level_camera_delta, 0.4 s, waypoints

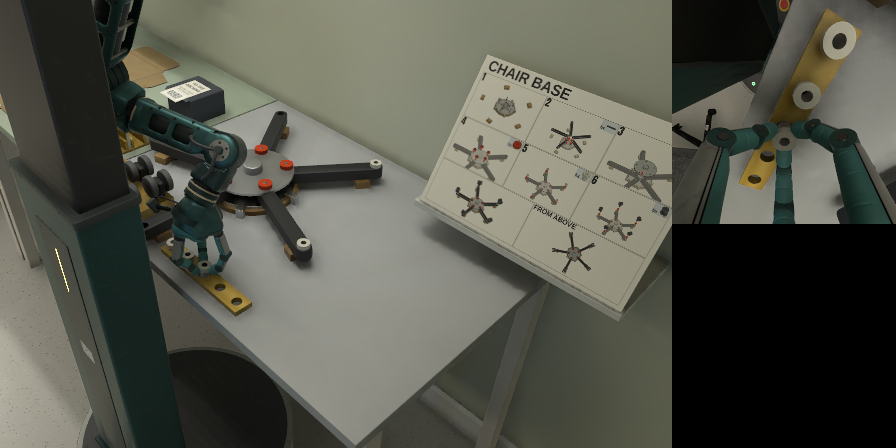R -227 826 918, 0 100 0, 75 0 66, 19, tips 0 -17 151, 15 9 152, -17 10 152. Base. Camera 1640, 2 61 79, 100 -4 0

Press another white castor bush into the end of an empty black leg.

R505422490500500500485t500517491i478487486m524486485 B500500500
